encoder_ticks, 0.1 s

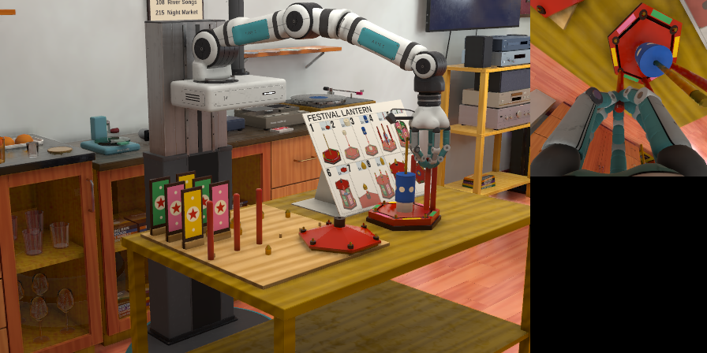R joints -10 69 41 -2 67 -68, 802 124 180, 5 -2 -100, 19 98 -1, 10, tips 0 -11 146, 12 -4 146, 9 11 146, -8 11 146, -11 -3 147. Torso joints 801. Base. Camera 1925 -1450 605, -73 65 -24, 67 75 0
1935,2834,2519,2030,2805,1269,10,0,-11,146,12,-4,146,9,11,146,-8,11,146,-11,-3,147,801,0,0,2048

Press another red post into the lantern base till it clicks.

1936,2835,2521,2031,2800,1268,0,0,2,138,-6,2,134,-4,-7,132,4,-5,133,11,5,133,801,0,0,2048
